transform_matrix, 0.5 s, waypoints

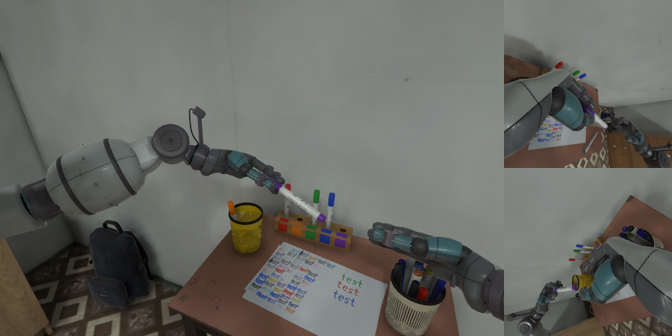R 640 -245 248, -11 99 0, 81 10 -57, 40, tips 21 28 153, 34 88 155, 9 88 155. L 644 2 269, -1 -98 -22, -89 -9 44, 5, tips 21 -42 153, 34 -68 155, 9 -67 154. Base. Camera 182 -328 595, 68 58 -45, 64 -77 -2
right matrix: 0.571 0.813 -0.115 0.640 0.064 0.096 0.993 -0.245 0.818 -0.575 0.003 0.248; gripper: 0.040; thumb: 0.021 0.028 0.153; index: 0.034 0.088 0.155; middle: 0.009 0.088 0.155
left matrix: 0.452 -0.892 -0.011 0.644 -0.201 -0.090 -0.976 0.002 0.869 0.444 -0.219 0.269; gripper: 0.005; thumb: 0.021 -0.042 0.153; index: 0.034 -0.068 0.155; middle: 0.009 -0.067 0.154
base: 0.000 0.000 0.000

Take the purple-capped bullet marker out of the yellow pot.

right matrix: 0.571 0.813 -0.115 0.640 0.063 0.096 0.993 -0.245 0.819 -0.574 0.004 0.248; gripper: 0.041
left matrix: 0.561 -0.820 0.109 0.619 0.048 -0.099 -0.994 -0.053 0.826 0.563 -0.016 0.252; gripper: 0.000; thumb: 0.023 -0.052 0.150; index: 0.032 -0.060 0.152; middle: 0.009 -0.065 0.153
